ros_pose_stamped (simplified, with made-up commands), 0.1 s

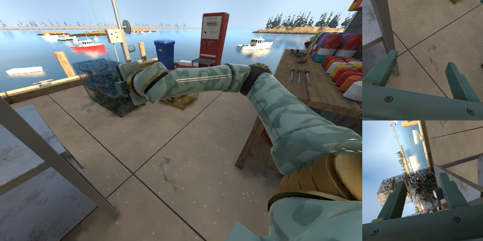R 657 -156 1050, 96 14 -25, -24 -5 -97, 53. L 514 159 1079, 63 -44 -64, -57 -82 0, 77. Base. Head -40 38. Camera 218 -55 1204, 61 -51 -61, -64 -77 0
right_pose: {position: {x: 0.6565, y: -0.1562, z: 1.0499}, orientation: {x: -0.602, y: 0.513, z: -0.405, w: 0.459}}
right_gripper: {position: 0.0528}
left_pose: {position: {x: 0.5136, y: 0.1589, z: 1.0794}, orientation: {x: 0.864, y: -0.270, z: 0.406, w: 0.129}}
left_gripper: {position: 0.0770}
base: {forward: 0.0000, left: 0.0000, turn_left: 0.000}
head: {pan: -0.698, tilt: 0.660}

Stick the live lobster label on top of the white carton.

right_pose: {position: {x: 0.6570, y: -0.1563, z: 1.0496}, orientation: {x: -0.602, y: 0.513, z: -0.405, w: 0.459}}
left_pose: {position: {x: 0.5141, y: 0.1588, z: 1.0792}, orientation: {x: 0.864, y: -0.270, z: 0.406, w: 0.129}}
base: {forward: 0.0236, left: -0.0587, turn_left: 0.056}
